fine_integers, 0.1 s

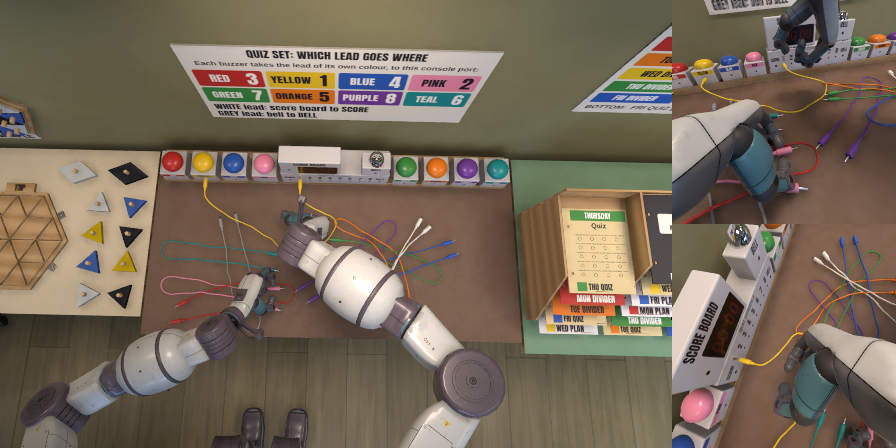R 821 -141 109, 44 58 -69, 4 -78 -62, 10, tips 24 37 133, 26 80 136, 9 54 92. L 611 -75 5, 3 -42 -90, -100 -8 0, 9, tips 25 -37 133, 26 -79 136, 8 -54 93. Base. Camera 550 -255 1236, 22 0 -98, 2 -100 1
82081,-14088,10949,-24033,1447,-5766,1008,2373,3684,13292,2642,8037,13557,873,5429,9245,61062,-7457,471,20622,-19033,4612,925,2453,-3716,13310,2635,-7939,13562,824,-5423,9261,0,0,0

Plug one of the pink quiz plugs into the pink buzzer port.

82106,-14122,10948,-24030,1449,-5764,1025,2372,3691,13291,2640,8032,13561,874,5430,9258,60259,-7535,-275,20639,-19039,4632,946,2428,-3753,13294,2642,-7971,13540,823,-5424,9272,5,-3,-2
